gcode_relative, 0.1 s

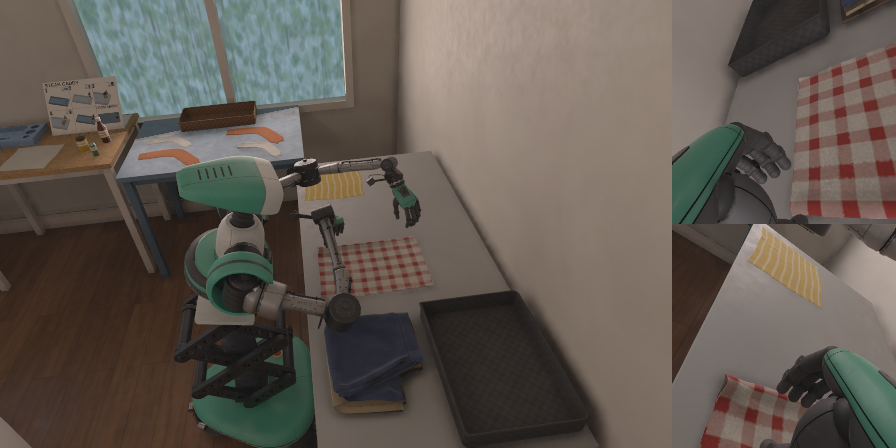R 360 124 107, 0 1 -100, 30 95 1, 47, tips 15 16 124, 21 77 125, 4 78 125, -13 78 121, -28 80 110. L 652 181 101, 0 1 -100, -44 90 1, 46, tips 15 -16 124, 21 -78 125, 4 -77 125, -13 -78 122, -27 -80 110. Base. Camera 291 -1136 1173, 6 78 -62, 99 -13 -6

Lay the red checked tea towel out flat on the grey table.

T1 G91 G1 X4.2 Y-14.2 Z0.9 A0.0 B0.0 C-3.0 S48.4
T2 G91 G1 X-7.5 Y3.6 Z0.9 A0.0 B0.0 C2.5 S47.9
